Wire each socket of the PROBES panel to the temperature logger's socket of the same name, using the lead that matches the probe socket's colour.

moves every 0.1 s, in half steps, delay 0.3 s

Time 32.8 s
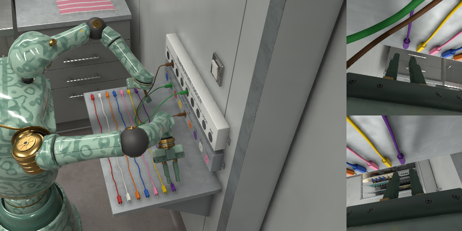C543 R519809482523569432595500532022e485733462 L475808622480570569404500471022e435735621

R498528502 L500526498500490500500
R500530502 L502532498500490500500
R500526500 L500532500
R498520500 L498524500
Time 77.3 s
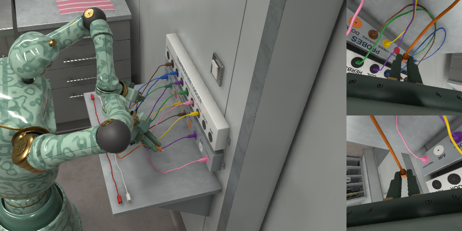C543 R505777497570569482537486592013e473707442 L487775559554569548424516563013e439711597

R545470534506466499500 L569542489493536495500
R547476534506466499500 L569556507496534496500
R551484531506466499500 L570562517496532496500
R553492527506466499500 L566564518496530496500
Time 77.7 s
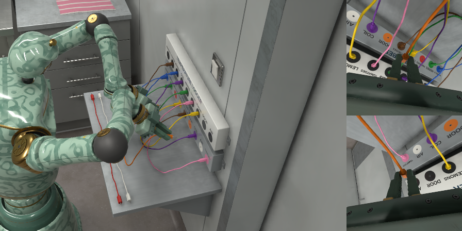C543 R514769505573568503513482597013e472709434 L501776547567568529444521580013e442715595

R553502525508468501500 L559558508496522498500
R552508521506470501500 L552548495498514498500
R544510516504474500500 L542536482498508500500
R531508509504482500500 L530526479
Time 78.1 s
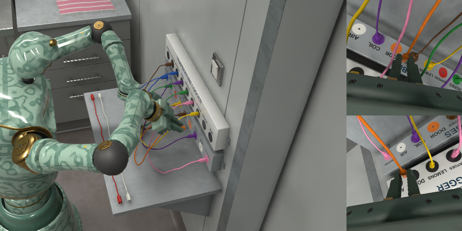C543 R525765511570568523489478597013e473715429 L516788548573567510465525590013e444728603

R513504505 L515514487
R502500502
R498498502500498500500
R498500500
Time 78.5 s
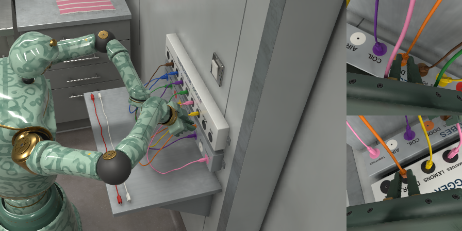C543 R535767515564567538472475593013e475721427 L526795544574568504471526592013e447737600

R498500498500500500500 L500500502
hold
hold
hold
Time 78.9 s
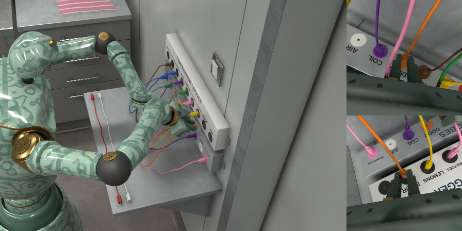C543 R535767515563567539471474592013e475722426 L526796544574567504471526592013e447737599

hold
R502498502 L500500500
R504498504 L504500502
R508500503 L508502503
R508500503 L510500503
